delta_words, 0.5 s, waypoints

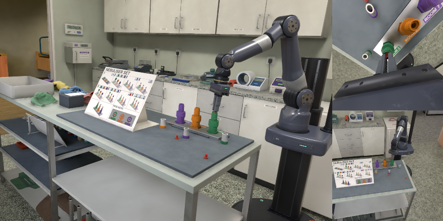R 251 275 1172, -9 100 -2, -27 0 96, 7. Base. Camera 421, 1 25 97, 100 -6 0

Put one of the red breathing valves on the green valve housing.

R down 1 tipaway 0 open 15 B500500500
